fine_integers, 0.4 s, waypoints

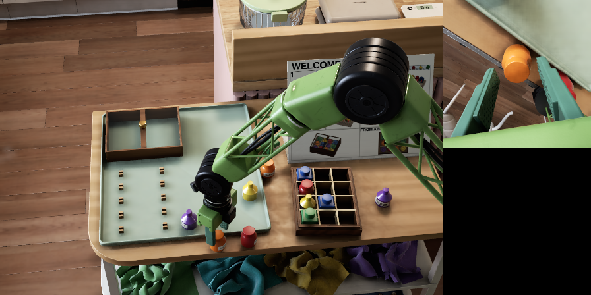R 829 157 46, 0 0 -100, -8 -100 0, 51. Base. Camera 333 1046 1436, 33 -61 -72, -88 -48 0
82925,15727,4597,-31379,1212,-53,5051,0,0,0

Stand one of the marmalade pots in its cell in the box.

82841,15765,3875,-31377,1214,-44,5051,10,2,1
